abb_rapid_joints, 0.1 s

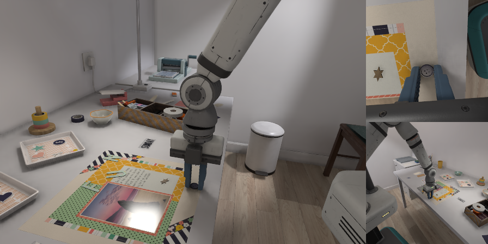R joints -67 41 113 0 27 83, 247 450 756, 0 0 -100, -28 -96 0, 20. Torso joints 446. Camera -210 505 1106, 92 -4 -39, -3 -100 4
MoveAbsJ [-67.4,40.9,112.8,0.2,26.7,83.5], vmax, fine, tool0;
g_MoveTo 19.8;
Set_torso [446.0];

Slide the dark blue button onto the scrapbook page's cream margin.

MoveAbsJ [-67.3,40.9,112.7,0.2,26.6,83.3], vmax, fine, tool0;
g_MoveTo 34.8;
